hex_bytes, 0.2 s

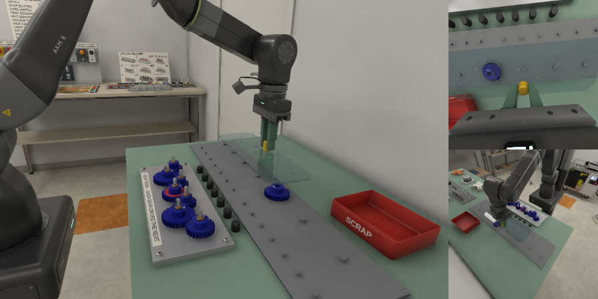R 119 232 663, 0 100 0, -33 0 94, 21. Base. Camera 323, 1 35 93, 100 -3 0

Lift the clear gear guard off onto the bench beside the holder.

5E786981B800800800FFE800800800
